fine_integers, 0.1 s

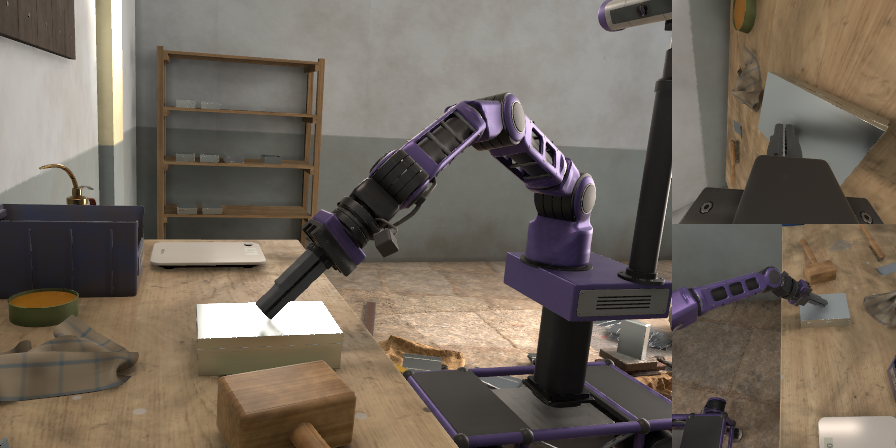R 736 433 65, 73 17 -66, -64 -16 -75, 3. Camera 838 1155 317, -24 -95 -19, -97 24 6
73648,43326,6506,-18843,14808,-6737,286

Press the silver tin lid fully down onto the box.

72940,43389,9917,-18926,14884,-6644,4286
